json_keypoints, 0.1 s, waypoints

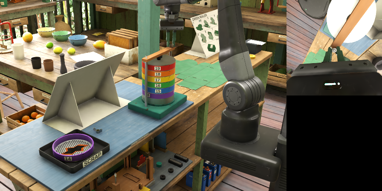R 504 -237 309, 0 0 -100, 84 54 0, 15. Camera -261 1218 796, 49 -77 -42, -84 -54 0
{"arm": {"points": [503.8, -236.9, 428.6, 488.7, -246.6, 308.6, 518.4, -227.3, 308.5]}}

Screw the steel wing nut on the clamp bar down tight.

{"arm": {"points": [503.7, -236.3, 428.1, 478.0, -252.5, 308.2, 528.7, -219.8, 308.0]}}
